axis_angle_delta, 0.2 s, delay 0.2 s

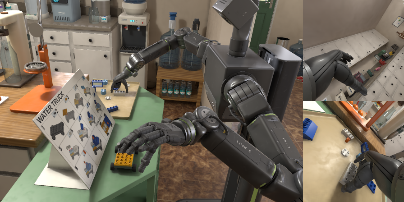R 524 -409 30, 0 0 -100, 100 1 0, 50, tips 13 -3 104, 13 82 105, 5 37 62, -8 34 55, -18 33 50. L 420 517 338, 66 56 -50, -38 -32 -87, 81, tips 13 10 103, 18 -89 104, 3 -90 105, -11 -90 102, -24 -88 86. Base. Camera 410 932 690, -5 -88 -47, -100 3 4

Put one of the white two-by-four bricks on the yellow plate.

right position: 0.0 -0.1 -0.9; rotation: 0.46 0.08 -0.88 0.2; gripper: 5.0; thumb: 0.0 0.0 0.0; ring: 0.0 0.0 0.0; little: 0.0 0.0 0.0
left position: 0.0 0.0 0.0; thumb: 0.0 0.0 0.0; index: 0.0 0.0 0.0; middle: 0.0 0.0 0.0; ring: 0.0 0.0 0.0
base: 0.0 0.0 0.0
